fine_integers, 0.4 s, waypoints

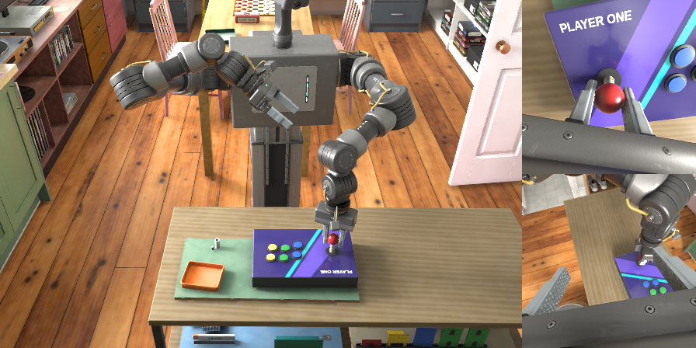R 414 -11 417, 30 75 -58, 95 -26 15, 110. L 603 102 105, 0 0 -100, -45 -89 0, 33. Base. Camera 1668 -172 1149, -80 5 -60, 6 100 0
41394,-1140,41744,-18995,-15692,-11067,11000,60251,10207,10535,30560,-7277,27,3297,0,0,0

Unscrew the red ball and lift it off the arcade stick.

41330,-1168,41793,-18989,-15691,-11078,11000,60287,10214,10809,31403,1014,23,80,3,0,-5
